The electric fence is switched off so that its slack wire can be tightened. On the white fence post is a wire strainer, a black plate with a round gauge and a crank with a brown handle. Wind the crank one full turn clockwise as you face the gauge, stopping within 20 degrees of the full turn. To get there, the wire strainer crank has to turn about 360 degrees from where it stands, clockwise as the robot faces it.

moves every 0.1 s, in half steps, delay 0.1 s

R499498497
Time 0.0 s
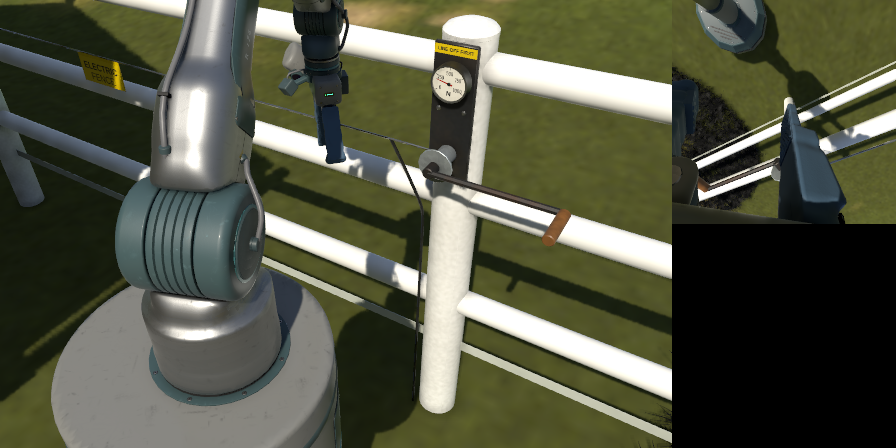C537 R488648512500600500481500598090e471522442

R507500492499496497500
R523504485497488490500
R546510477494480483500
R566516468492472477500
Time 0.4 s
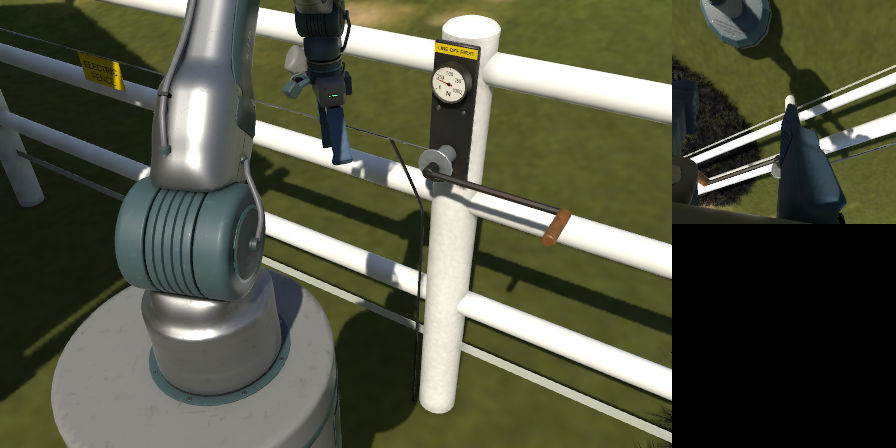C537 R491649511504600499476502597090e472522442

R587520459489464472500
R603520452489458468500
R613522448488456465500
R618522445489456463500
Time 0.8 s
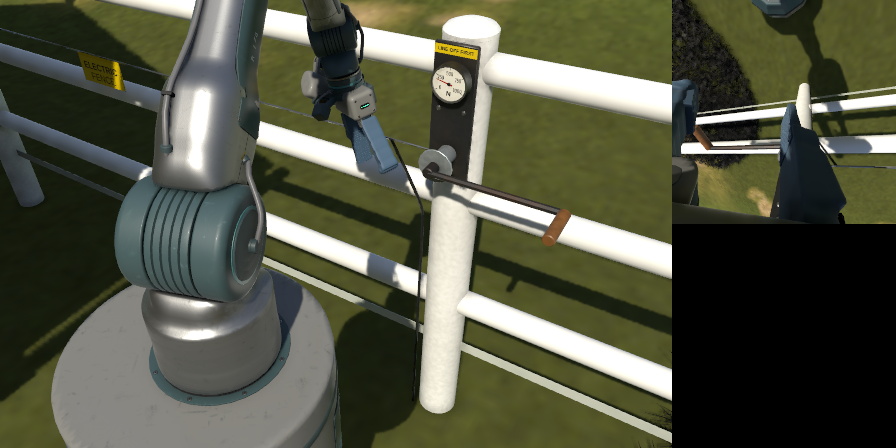C537 R510654503524597496454515587090e475523442

R621524444489456463500
R623524443488458465500
R623526445489462468500
R622528447490466470500
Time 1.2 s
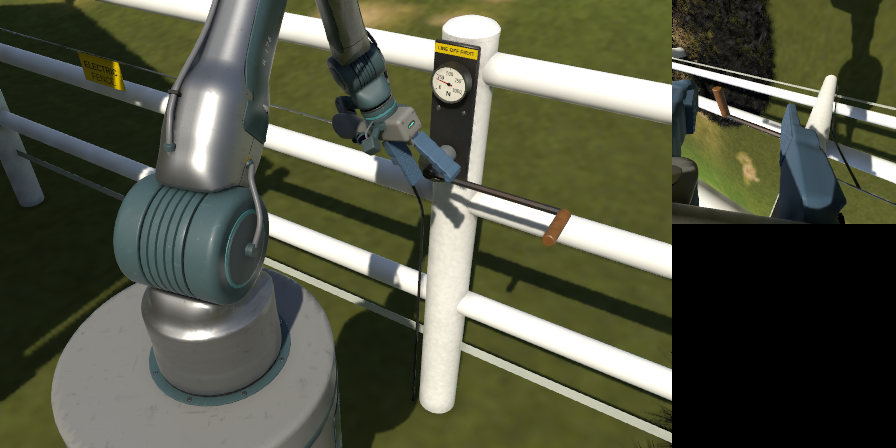C537 R535660492547588499436535568090e482525442

R621530449492470476500
R621534449494474478500
R614536455495478481500
R601536462497484486500
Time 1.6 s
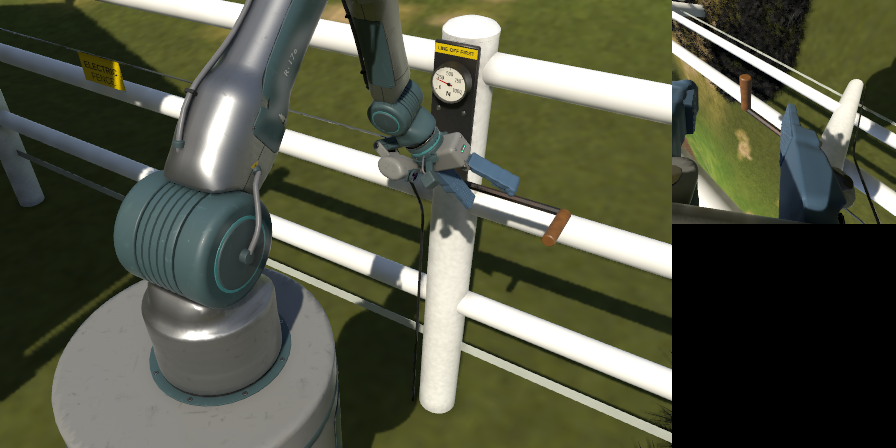C537 R560667483560580505430549552090e495530442

R579530473497490490500
R556522479500496494500
R533512487
R514502492501500498500
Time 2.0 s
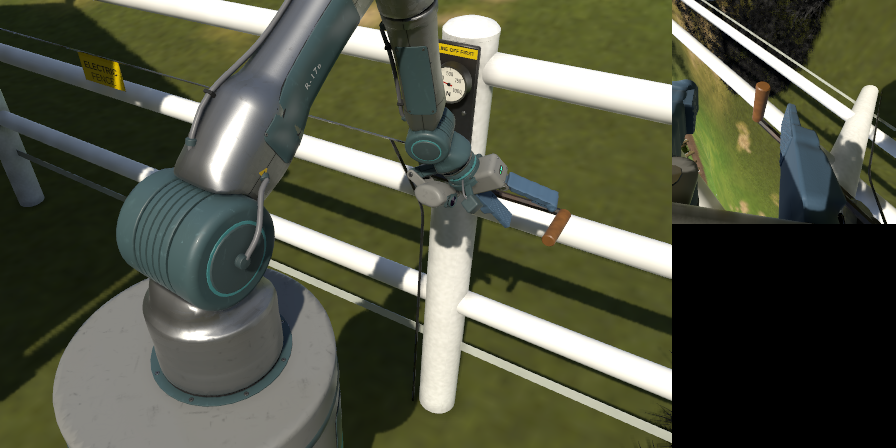C537 R575673478564576508430554547090e507538441

R501498496
hold
hold
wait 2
R498496495
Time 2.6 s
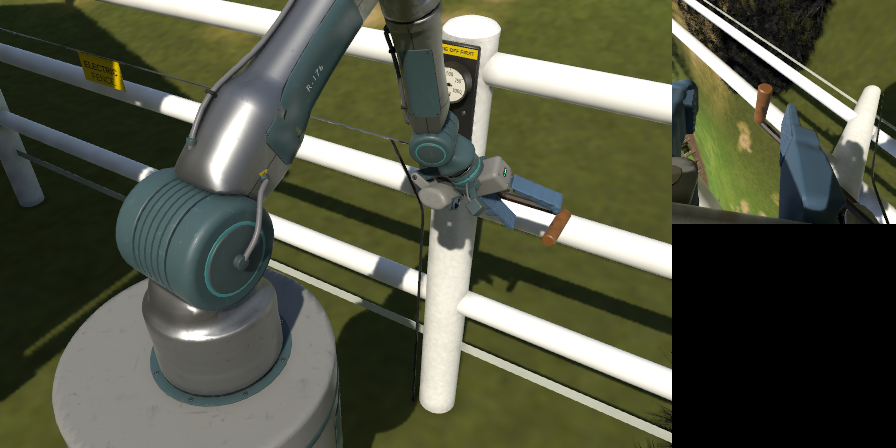C537 R576673478564576508430554547090e508539440

R498494495
hold
R497496497
hold
hold
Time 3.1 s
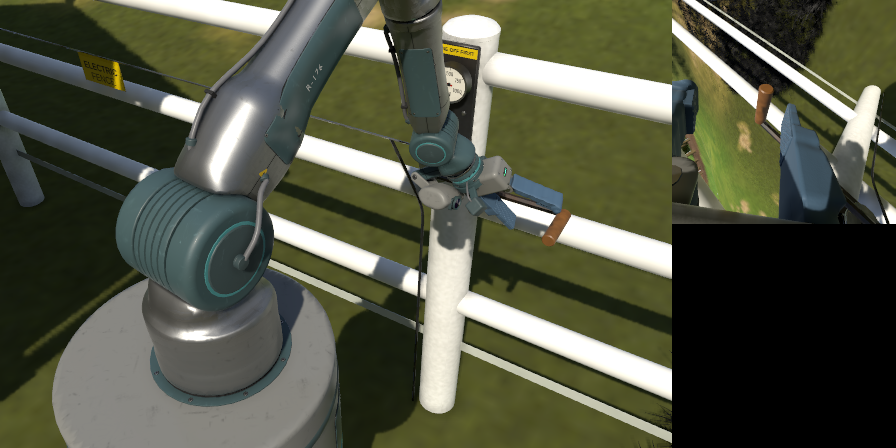C537 R576673477564576508430554547090e508538440

R517516500501500498491
R536536501501500498478
R559562502500500500500
R572572503500500500483
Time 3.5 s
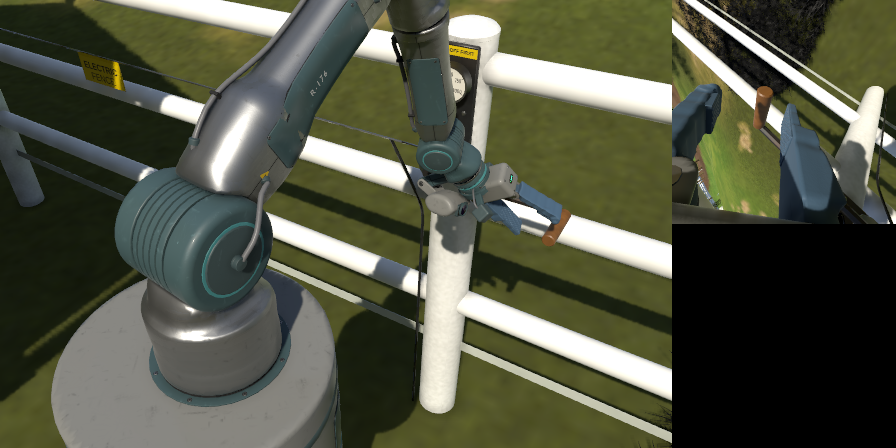C537 R581678478565576507431555547068e511542441

R577576502
R572572503502500501477
R562562501
R552550499501500498460
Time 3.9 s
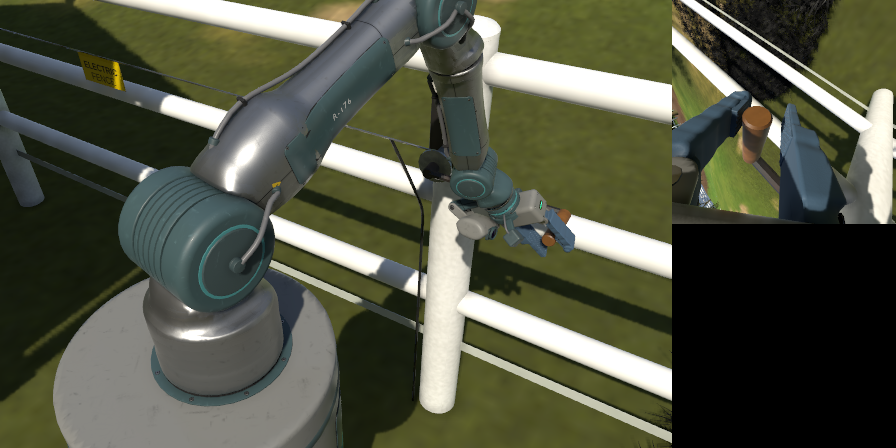C537 R596694479564576507430554547033e522558443

R537534499
R524518499
R504512501
R502500501
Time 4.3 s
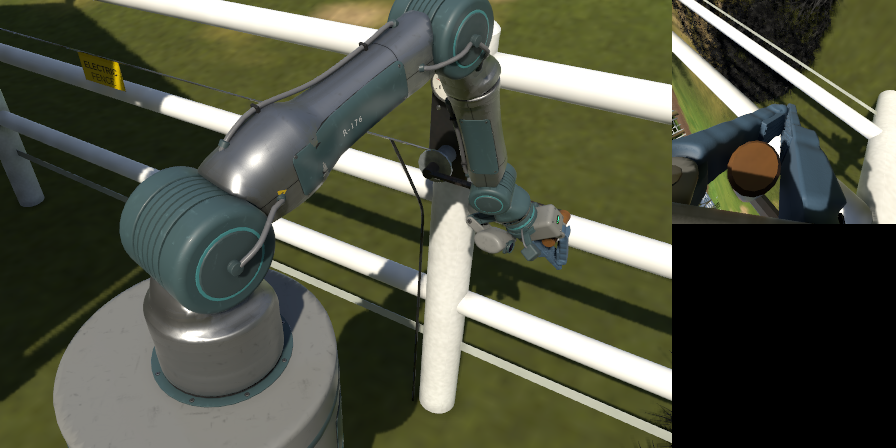C537 R603701479564576507430554547000e527568442

hold
hold
R497496497
hold
hold
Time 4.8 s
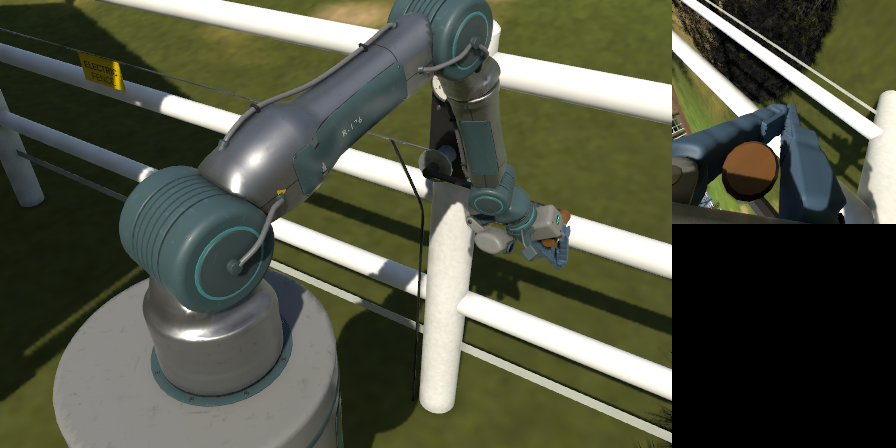C537 R604701479565576507431555547000e527569442

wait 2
R496514499
R494536500
R488564502502500501500
R483586506
